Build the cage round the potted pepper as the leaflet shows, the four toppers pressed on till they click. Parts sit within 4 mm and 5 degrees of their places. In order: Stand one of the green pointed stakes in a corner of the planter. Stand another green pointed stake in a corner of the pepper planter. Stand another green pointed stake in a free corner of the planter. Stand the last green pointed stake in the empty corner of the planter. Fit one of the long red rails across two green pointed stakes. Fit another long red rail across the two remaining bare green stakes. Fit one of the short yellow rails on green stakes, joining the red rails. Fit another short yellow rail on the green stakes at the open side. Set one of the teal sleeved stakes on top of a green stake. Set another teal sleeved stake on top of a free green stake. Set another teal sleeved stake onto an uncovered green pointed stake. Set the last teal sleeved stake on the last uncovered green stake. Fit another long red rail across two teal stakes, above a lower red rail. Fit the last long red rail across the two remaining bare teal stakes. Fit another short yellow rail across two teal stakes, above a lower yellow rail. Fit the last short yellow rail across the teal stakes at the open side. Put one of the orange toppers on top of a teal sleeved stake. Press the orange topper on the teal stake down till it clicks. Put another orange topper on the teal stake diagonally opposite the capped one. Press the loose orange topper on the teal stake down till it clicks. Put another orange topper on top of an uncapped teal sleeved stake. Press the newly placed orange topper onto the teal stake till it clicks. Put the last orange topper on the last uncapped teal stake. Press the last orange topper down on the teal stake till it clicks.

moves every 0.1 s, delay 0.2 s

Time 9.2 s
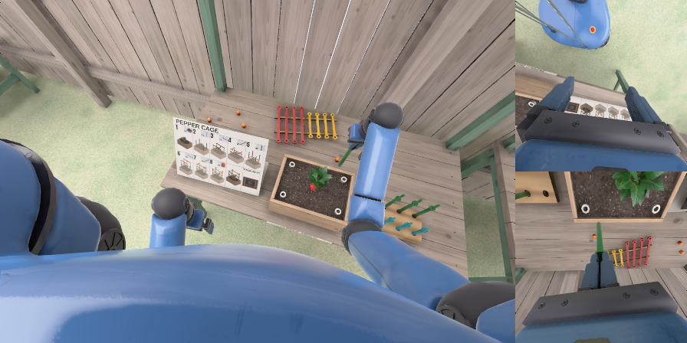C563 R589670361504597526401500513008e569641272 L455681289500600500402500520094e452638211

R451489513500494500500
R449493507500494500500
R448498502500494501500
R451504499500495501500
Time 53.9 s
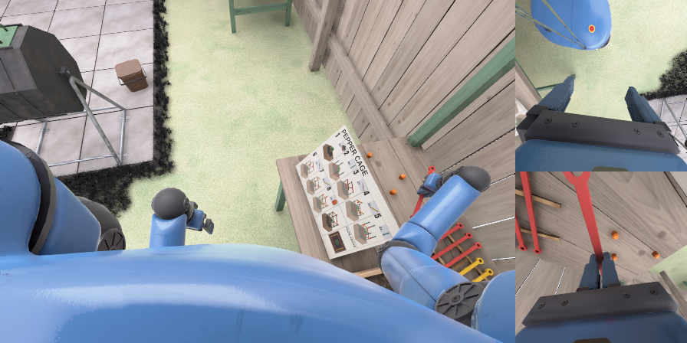C563 R658695322514597520417500556011e589641259 L455681289500600500402500520094e452638211

hold
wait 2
B498500500
B493498499
B486496498
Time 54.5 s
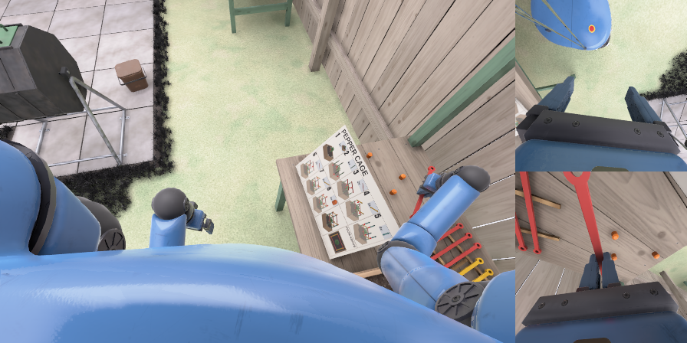C563 R658695322514597520417500556011e588641259 L455681289500600500402500520094e452638211

B479495497
B471493496
R499498497 B465492495
R499498498500499500500 B459490495
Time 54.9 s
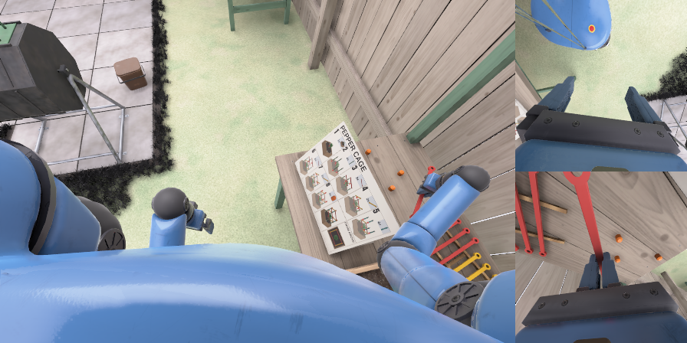C563 R658695322514597520417501556011e589641257 L455681289500600500402500520094e452638210

B453489494
B448487493
B444487492
B441486492
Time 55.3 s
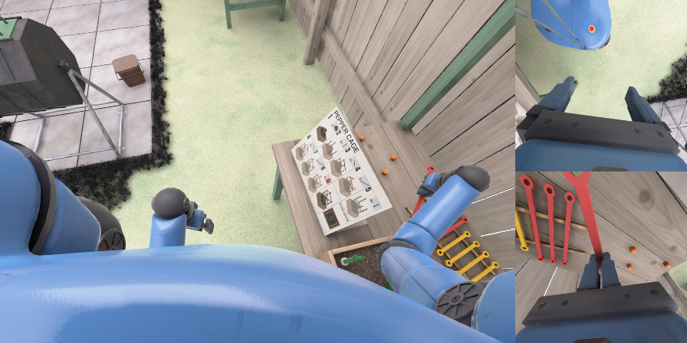C563 R657695322514597520417501555011e589641258 L455681289500600500402500520094e453638210

B437485491
B434484491
B433484491
B432484491
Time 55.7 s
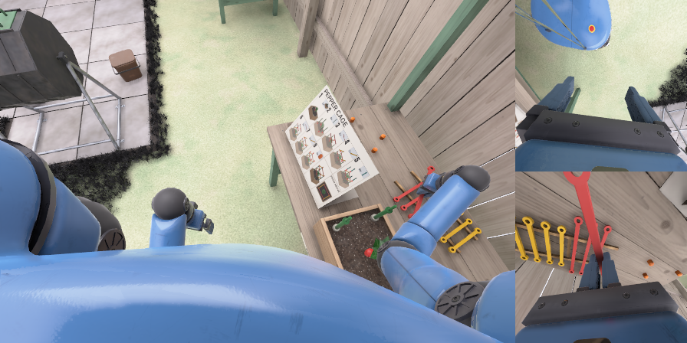C563 R657695322514597520417501555011e588641258 L455681289500600500402500520094e452638211

B432484490
R500500500 B433484490
B435484491
B437485492
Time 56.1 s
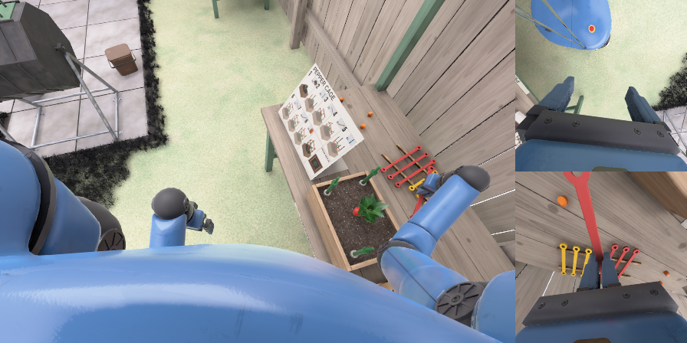C563 R657695322514597520417501555011e588641259 L455681289500600500402500520094e452638211

B439486492
B443487492
B447487493
B452488493
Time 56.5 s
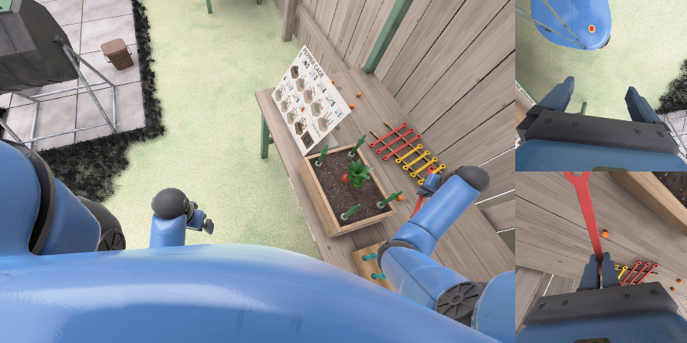C563 R657695322514597520417500555011e588641259 L455681289500600500402500520094e452638211

B458490494
B464492495
B471493496
B477494497
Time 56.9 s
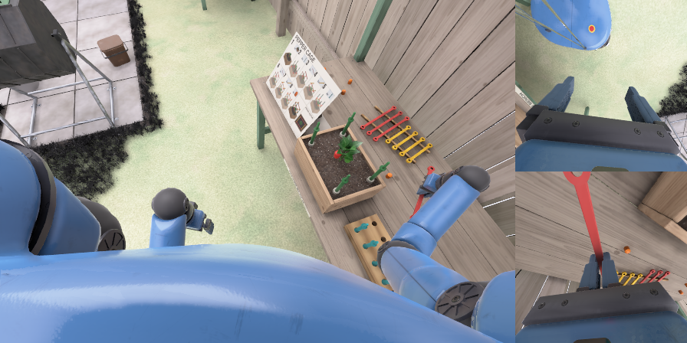C563 R657695323514597520417500555011e588641260 L455681290500600500402500520094e452638212

B484496498
B492498499
hold
hold
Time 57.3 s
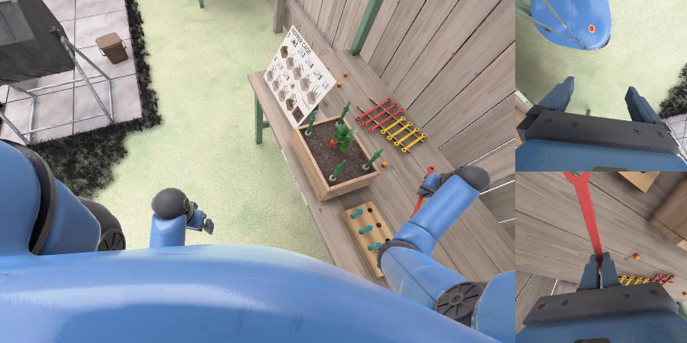C563 R657695323514597520417500555011e589641259 L455681290500600500402500520094e453638212

hold
hold
hold
hold
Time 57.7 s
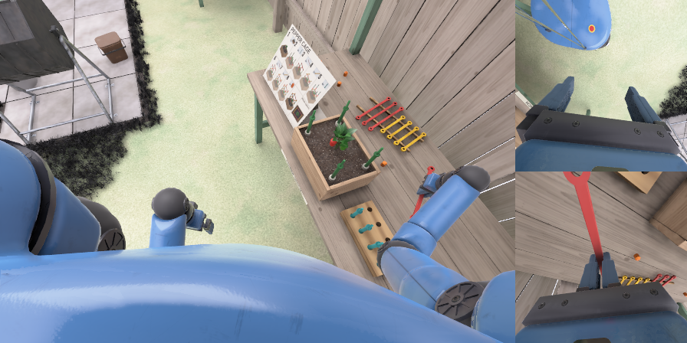C563 R657695322514597520417501555011e589641258 L455681289500600500402500520094e452638210

hold
hold
hold
R492493508500496500500
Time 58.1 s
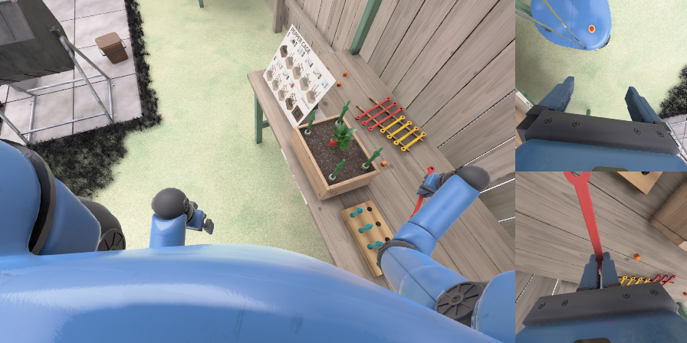C563 R657695323514597520417501555011e589641259 L455681289500600500402500520094e452638211

R484485517500492500500
R477479525500489500500
R472475531500486500500
R470473534500485500500
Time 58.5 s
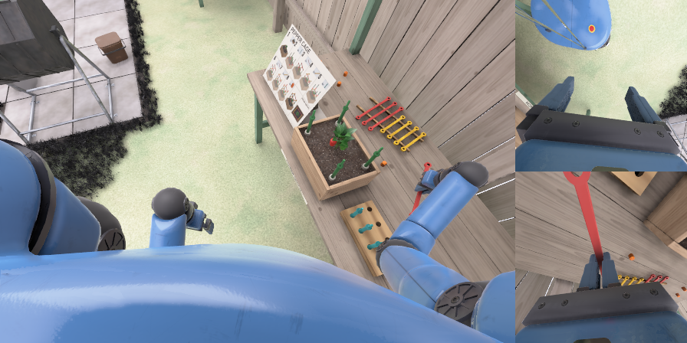C563 R654692326513597521413501550011e588641260 L455681289500600500402500520094e452638211

R469473534500484501500
R469472534500484501500
R468472534500485501500
R468472535500485500500
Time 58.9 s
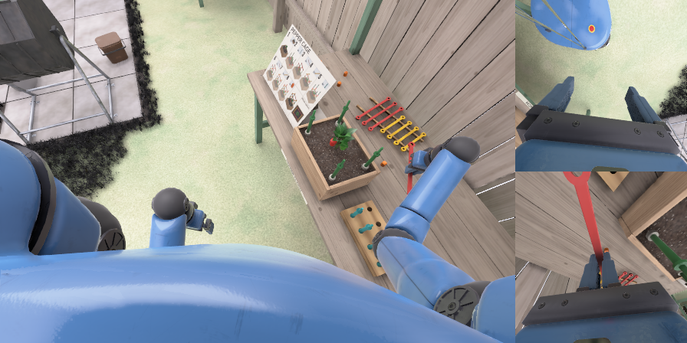C563 R641680341508597523404501529011e587639267 L455681289500600500402500520094e453638211

R469472534500484500500
R469473534500484500500
R469473534500485501500
R469473534500485501500
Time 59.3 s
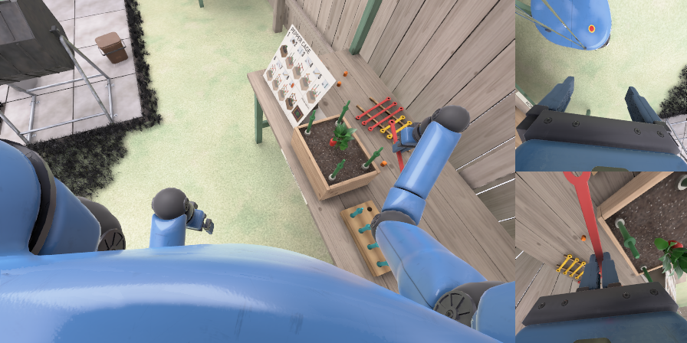C563 R627668356502597524400501506011e586634277 L455681289500600500402500520094e452638211

R470474534501485500500
R472481531501486500500
R476491526500488500500
R482507519500491500500
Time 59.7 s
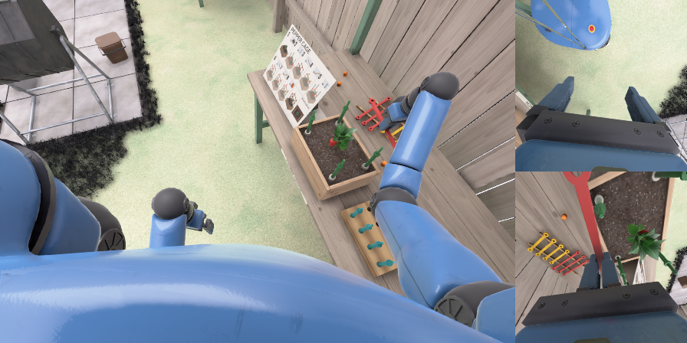C563 R614656371496597524402500482011e585627289 L455681289500600500402500520094e452638211

R489521513501494500500
R495525506
R498521501
R500512499
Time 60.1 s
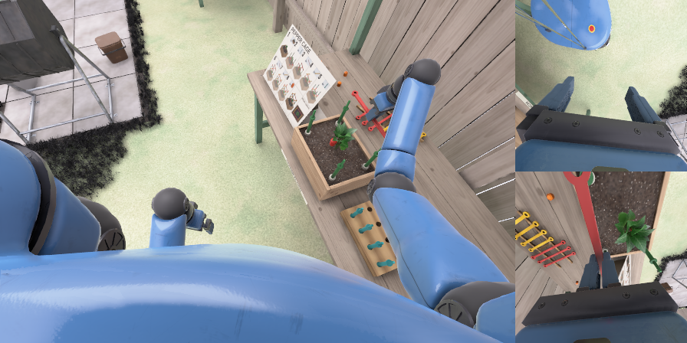C563 R606659380493597523405500468011e583622295 L455681289500600500402500520094e453638211

R500504499500500500500
hold
R500499500
hold
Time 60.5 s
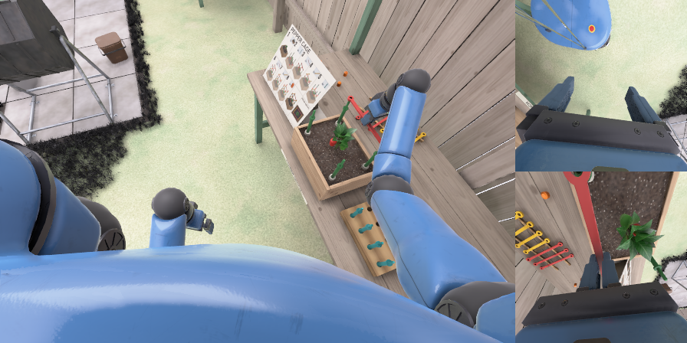C563 R605665381492597523405500468011e582624294 L455681289500600500402500520094e452638211

hold
R500502500
R500505500
R500509500
R500512500
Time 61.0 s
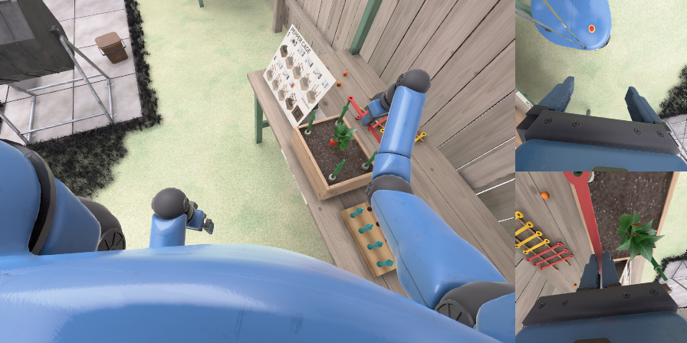C563 R605666381492597523405500468011e582623294 L455681289500600500402500520094e452638211

R500513500
R500513500
R500513500
R500513499
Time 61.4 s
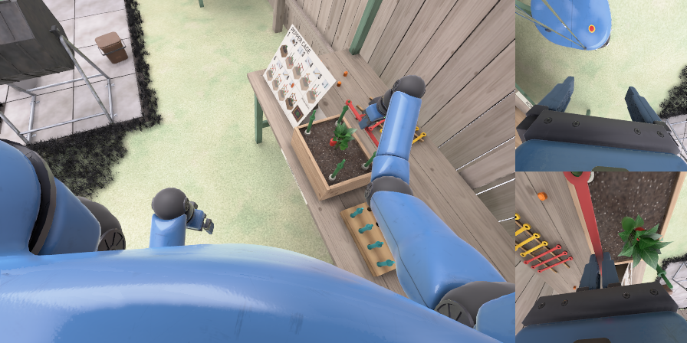C563 R605671381492597523405500468011e582624293 L455681289500600500402500520094e453638211

R500510499
R500508500
hold
hold
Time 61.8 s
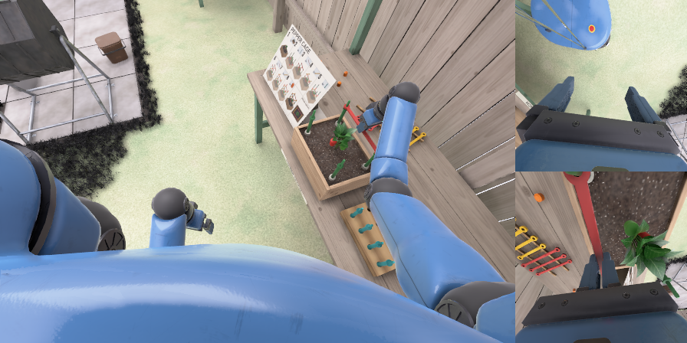C563 R605676381492597523405500468011e582625293 L455681289500600500402500520094e453638211

hold
R500500499500500501510
hold
hold
hold
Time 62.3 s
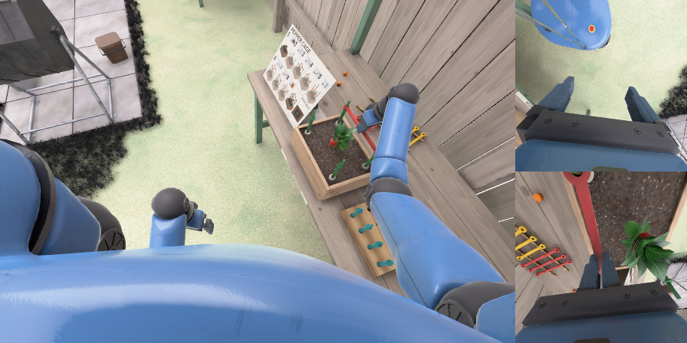C563 R605677381492597523405500468011e582625293 L455681289500600500402500520094e453638211

hold
hold
R500500500
hold
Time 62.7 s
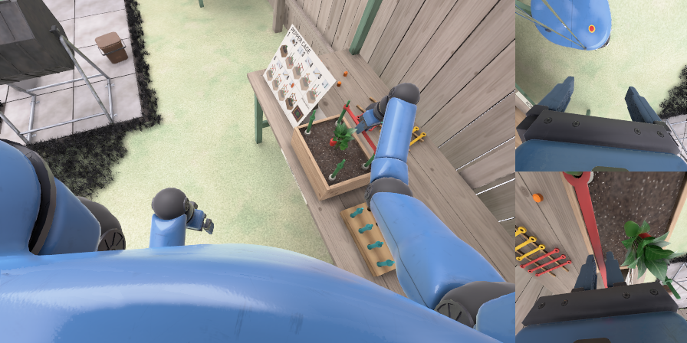C563 R605677381492597523405500468021e582625293 L455681289500600500402500520094e452638211

hold
R500488500
R500475500
R503468498501502500500
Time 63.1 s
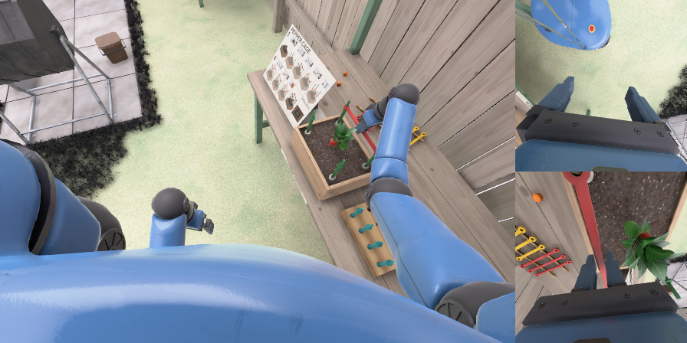C563 R605676381492597523405499468021e582625293 L455681289500600500402500520094e452638211

R507469493501504500500
R514480487501506500500
R521494482501509500500
R527508476502512501500
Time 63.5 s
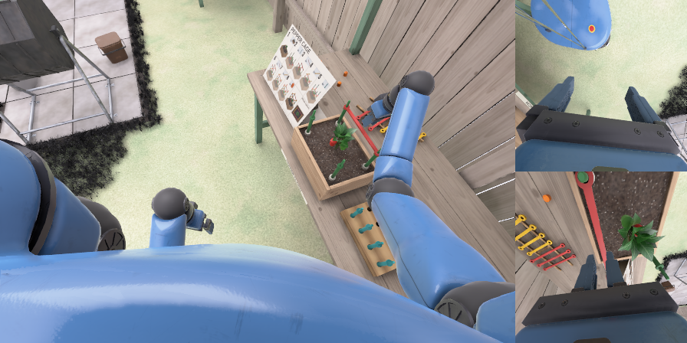C563 R607663379493597525404500472021e583625292 L455681289500600500402500520094e453638211

R531518472502515501503
R533523470502516500500
R533523470503516500500
R533523470503515500500
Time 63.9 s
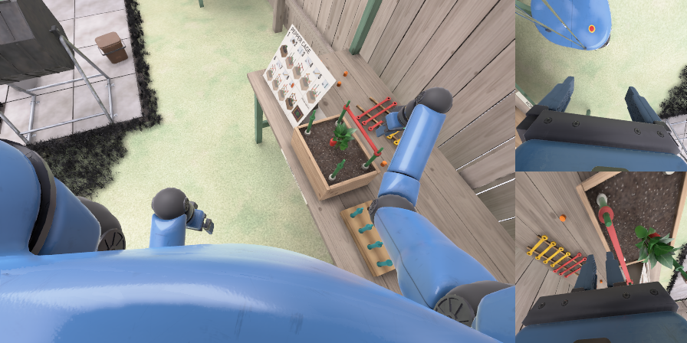C563 R620668368497596528400500491021e585630284 L455681289500600500402500520094e452638211

R533523470502515499500
R533524470502516499500
R533524470503516499500
R531522471503515499500
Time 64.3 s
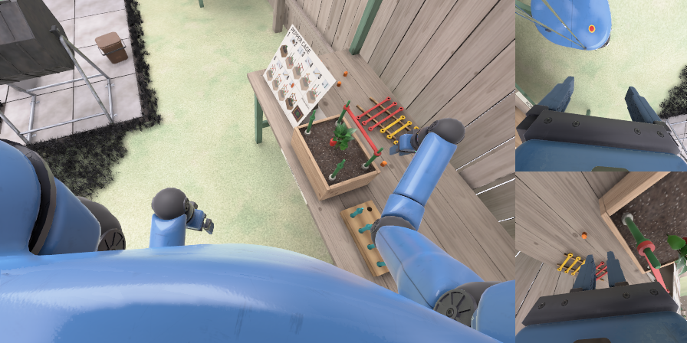C563 R634678354505595532401500515024e586637273 L455681289500600500402500520094e453638211

R529519474502513499500
R522515480501510499500
R515510487501507499500
R507505493
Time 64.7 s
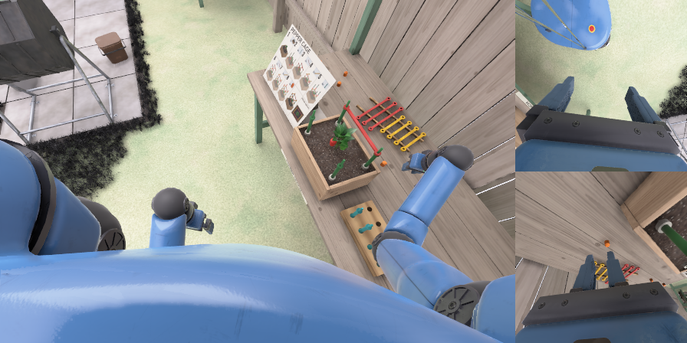C563 R648688342513593534407500536024e586640264 L455681289500600500402500520094e452638211

R502501498500501500500
R499500500
hold
hold
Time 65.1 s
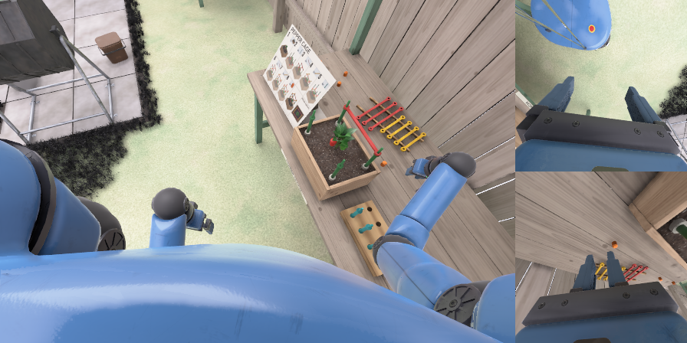C563 R650690340515593534409500540024e587641262 L455681289500600500402500520094e453638211

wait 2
B503501500
B507502500
B511503500
B514504500
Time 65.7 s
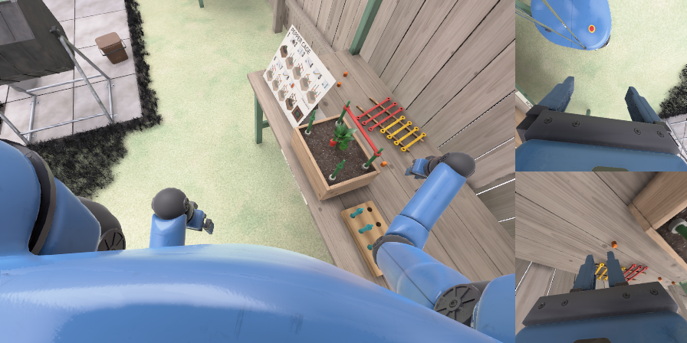C563 R650690340515593534408500540024e586641262 L455681290500600500402500520094e452638211

B518505501
B521506501
B523506500
B526507500
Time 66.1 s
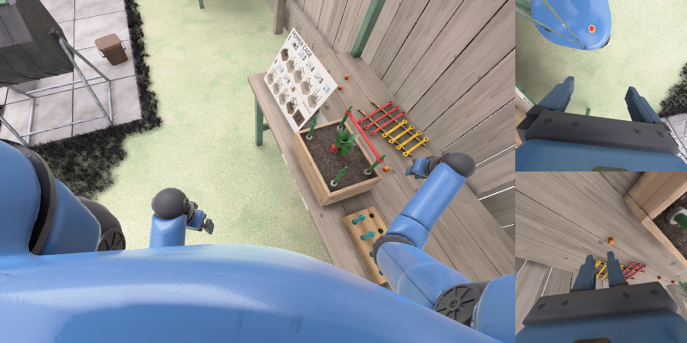C563 R650690340515593534408500540024e586641261 L455681289500600500402500520094e452638210

B529508501
B532509501
R500500501 B534510500
B536511500
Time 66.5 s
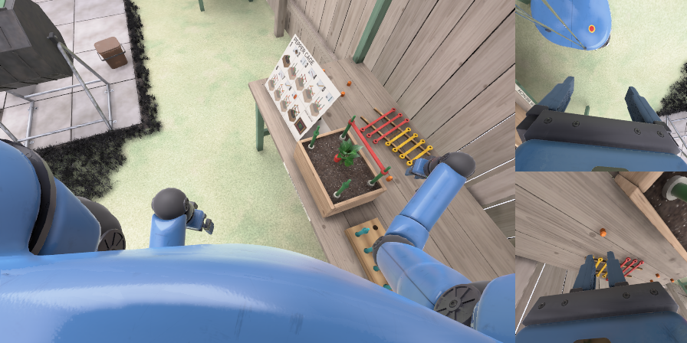C563 R650690340515593534408500540024e586641261 L455681290500600500402500520094e452638210

B538511501
B539511501
B541511501
B542511501
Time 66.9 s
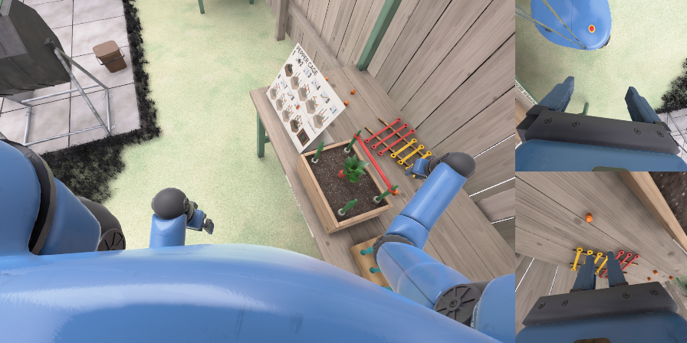C563 R650690340515593534408500540024e587641260 L455681289500600500402500520094e453638209

B542512501
B543512500
B543512500
B543512501
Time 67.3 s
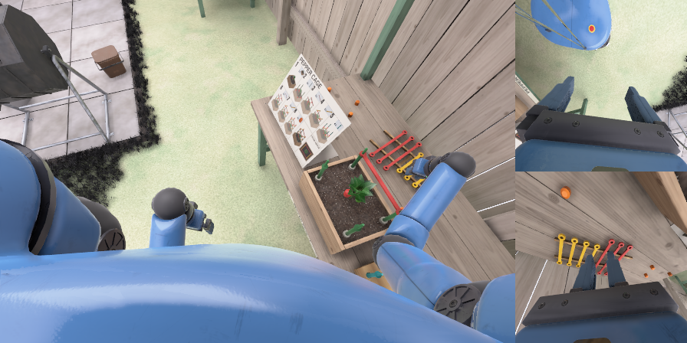C563 R650690339515593534408500540024e586641260 L455681289500600500402500520094e452638208

B543513501
B542512501
B541511501
B539511501
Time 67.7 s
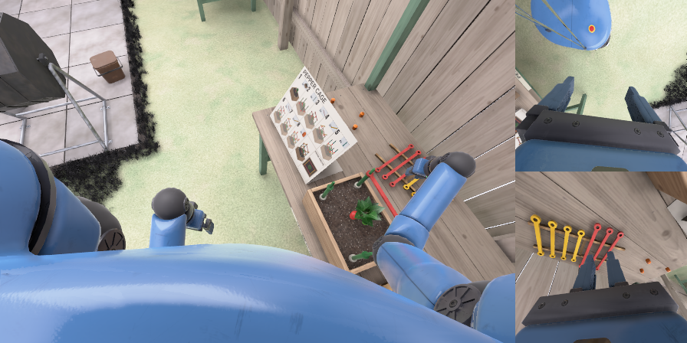C563 R650690340515593534408500540024e587641260 L455681289500600500402500520094e453638208

B538511500
B536510500
B534510501
B532509501
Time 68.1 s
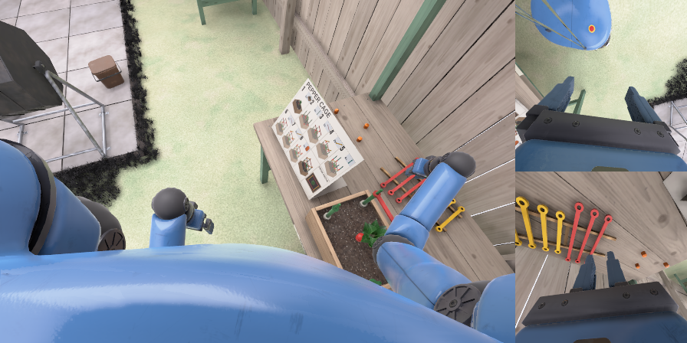C563 R650690339515593534408500540024e587641260 L455681289500600500402500520094e453638209

B530508500
B527507500
B524507501
B520506501
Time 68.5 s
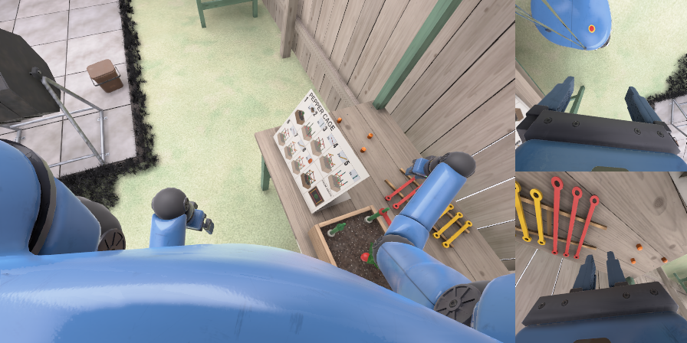C563 R650690339515593534408500540024e587641260 L455681289500600500402500520094e453638209

B517505500
B514504500
B511503500
B507502500
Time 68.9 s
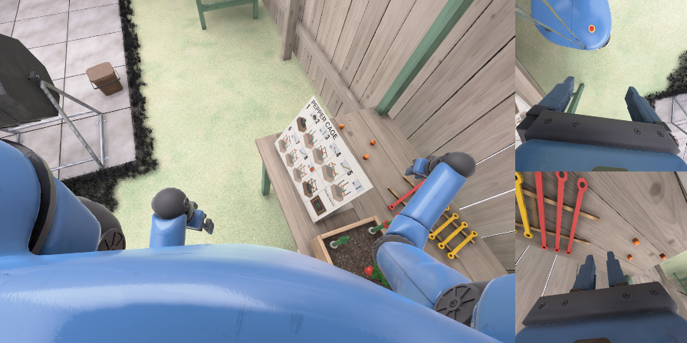C563 R650690339515593534408500540024e587641261 L455681289500600500402500520094e453638210

B504501500
hold
hold
hold
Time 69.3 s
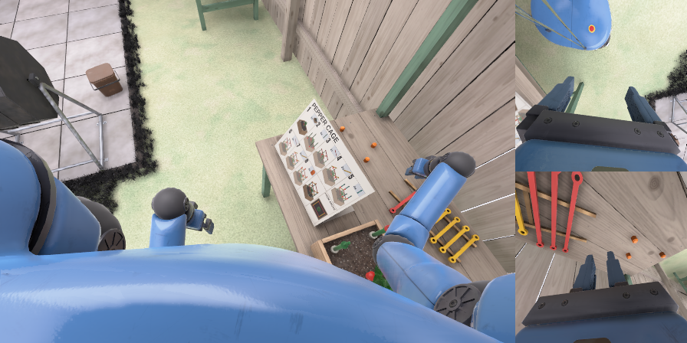C563 R650690339515593534408500540024e586641262 L455681289500600500402500520094e452638210

hold
hold
R509505494501505500500
R519511487501510499503
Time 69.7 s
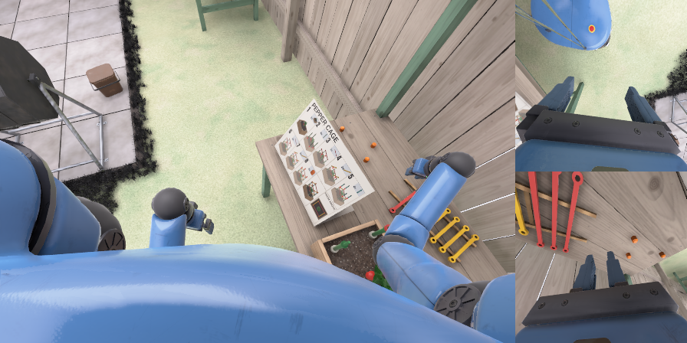C563 R650690340515593534408500540024e586641262 L455681289500600500402500520094e453638211

R528517479502514499500
R533520473503517499500
R535521471502518498500
R536522470502518497500
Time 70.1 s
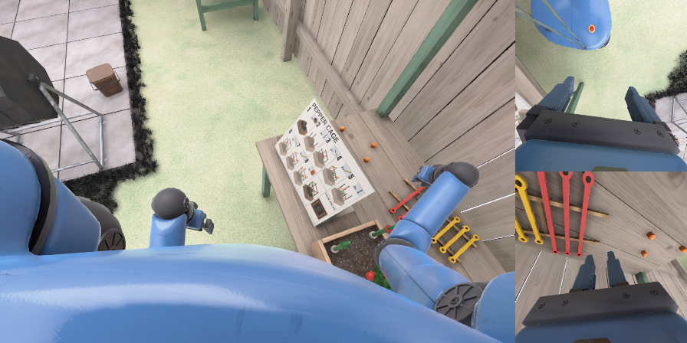C563 R660696332521592533417500555027e588641260 L455681289500600500402500520094e453638211

R536523470502519497500
R533525471502518497500
R526531477502514498500
R518537483501510499500
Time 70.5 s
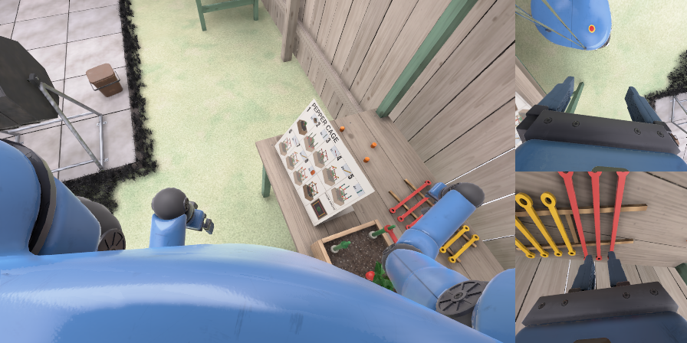C563 R675706319533590528435500576027e591641257 L455681289500600500402500520094e453638211

R510532491500505499500
R503523498
R500511500
R499503500
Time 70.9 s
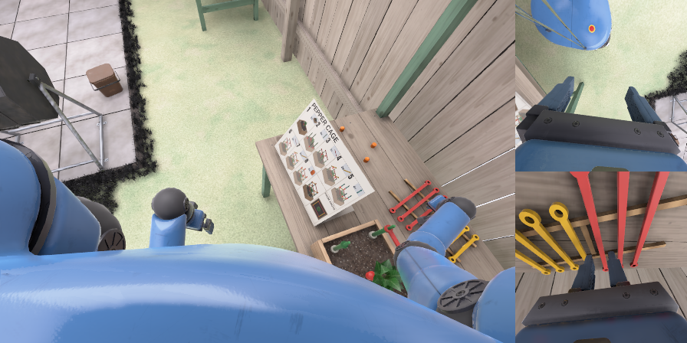C563 R682720313538589525445500584027e597638258 L455681289500600500402500520094e452638211

hold
hold
R499508501500501500500
R499516501500501500473
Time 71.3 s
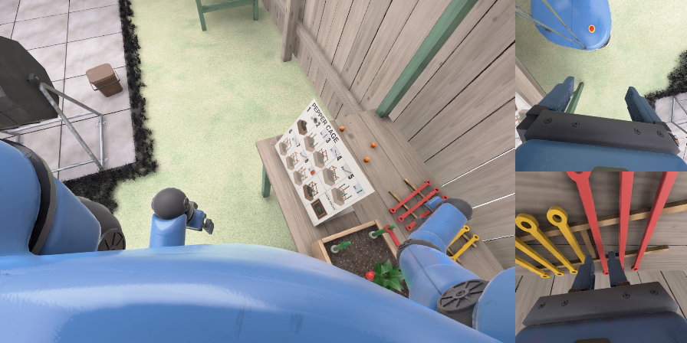C563 R682722313538589525445500584027e598637259 L455681289500600500402500520094e453638211

R500517501
R500514500
hold
R500501500
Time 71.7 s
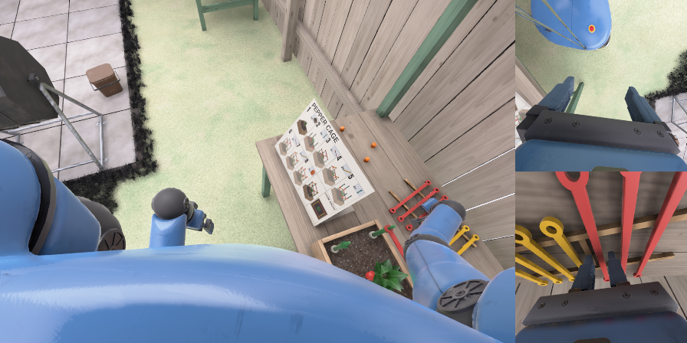C563 R682728313538589525446500584027e602635261 L455681289500600500402500520094e452638211

hold
hold
R500500500
hold
hold
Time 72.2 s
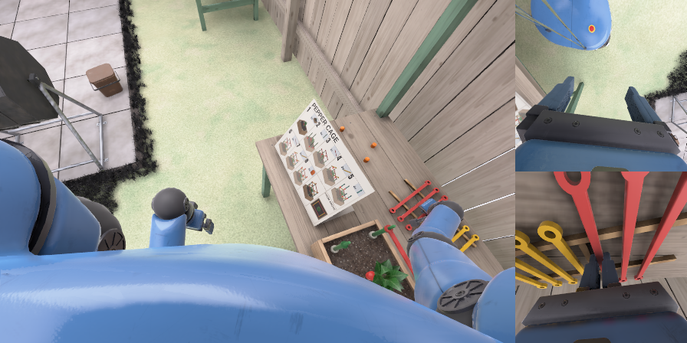C563 R682729313538589525446500584011e603633262 L455681289500600500402500520094e453638211

R500488500
R499475501
R494464503500497500500
R489457507500493500500
R481457513500489500500
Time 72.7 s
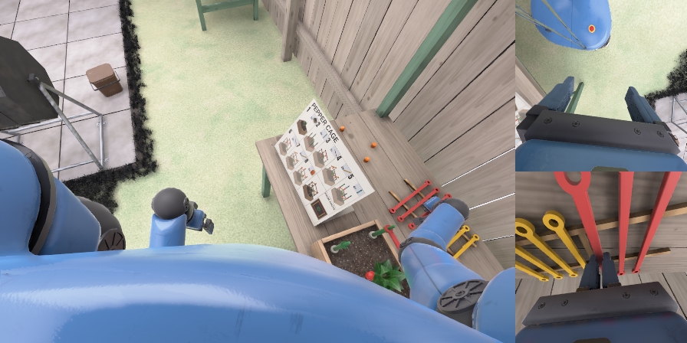C563 R681722314538589525445500584011e599637260 L455681289500600500402500520094e452638211

R475460518500486500500
R472462520500485500500
R472463520500484500500
R473464519500484500500
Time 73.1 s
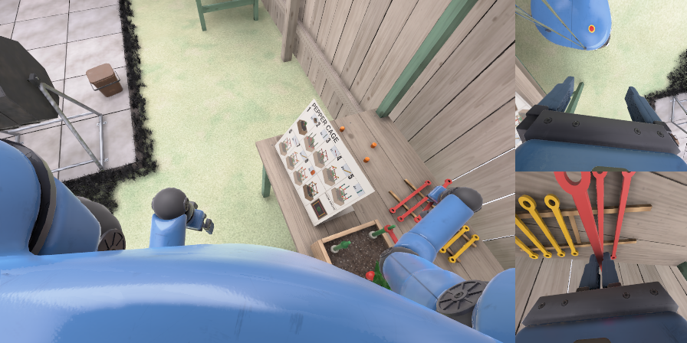C563 R672703320533589531431500573011e589642255 L455681289500600500402500520094e453638211

R475467518500485500500
R481474514500489500500
R487483510500493501500
R494492505500496501500
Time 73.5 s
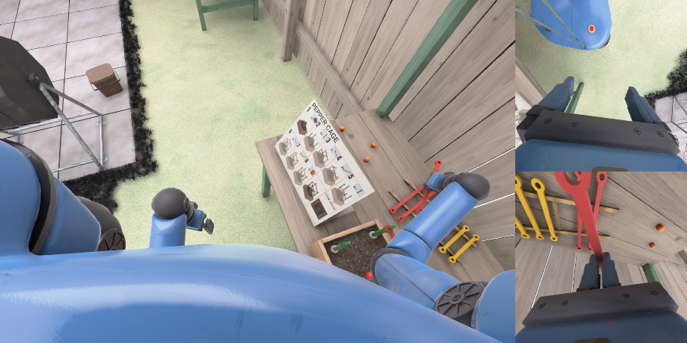C563 R661688328526589538417501556011e585644255 L455681289500600500402500520094e453638211

hold
hold
hold
B499500500
